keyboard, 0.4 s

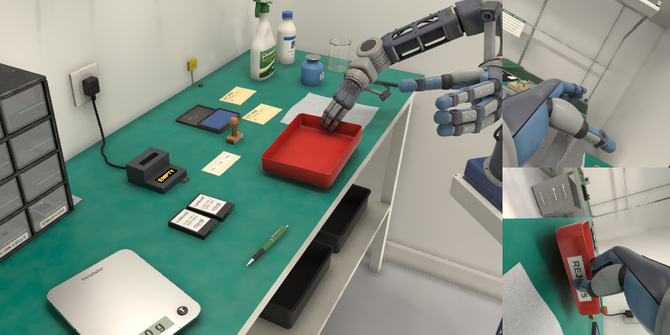R 208 620 1171, -49 86 -12, -29 -29 -91, 0, tips 13 32 104, 18 44 105, 3 44 105, -11 44 103. L 194 243 531, -99 8 -13, -11 19 98, 81, tips 13 10 103, 18 -89 104, 3 -89 105, -11 -90 102. Camera 669, 1 54 84, 100 -1 0

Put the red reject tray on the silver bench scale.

R> r38 s1 index 0 -1 1 ring 0 0 -1
